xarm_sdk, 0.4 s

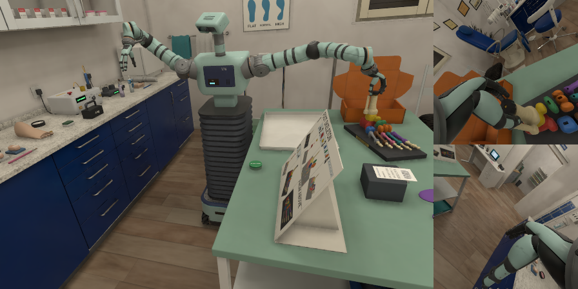R 393 -400 396, 0 0 -100, 100 0 0, 81, tips 13 -10 103, 18 89 104, 3 90 105. L 254 811 216, 1 0 -100, 54 -84 0, 40, tips 12 -13 105, 18 -66 105, 3 -66 105. Base. Camera 1639 435 600, -86 -27 -44, -27 96 -8
right.set_servo_cartesian([392.8, -400.5, 395.9, -180.0, -0.2, 90.0])
right.set_gripper_position(850)
right.move_thumb(12.6, -10.4, 103.3)
right.move_index(17.8, 89.0, 104.3)
right.move_middle(3.4, 89.6, 105.3)
left.set_servo_cartesian([253.7, 810.7, 215.6, -180.0, -0.4, 33.0])
left.set_gripper_position(425)
left.move_thumb(12.4, -12.9, 104.6)
left.move_index(17.8, -65.9, 104.8)
left.move_middle(3.0, -65.7, 105.0)
base.move(0.0, 0.0, 0.0)

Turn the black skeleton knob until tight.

right.set_servo_cartesian([391.2, -400.2, 396.5, -180.0, -0.2, 90.0])
right.move_thumb(12.6, -10.3, 103.3)
left.set_servo_cartesian([252.2, 810.1, 215.3, -180.0, -0.4, 32.7])
left.set_gripper_position(423)
left.move_thumb(12.5, -13.4, 104.7)
base.move(-0.1, -0.1, 0.0)
